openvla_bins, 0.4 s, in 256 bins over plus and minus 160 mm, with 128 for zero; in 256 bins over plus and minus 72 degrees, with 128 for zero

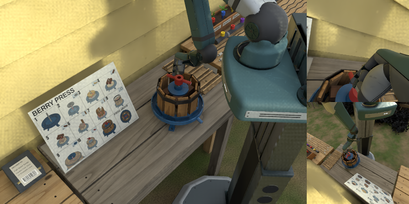R 90 -121 1358, -30 68 67, -24 -73 64, 0, tips 22 44 80, 17 48 124, 6 44 75. Base. Camera 1153, -1 -68 -73

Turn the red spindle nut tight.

114 137 132 143 118 87 0 127 128 128 128 127 127 128 128 128 128 128 128
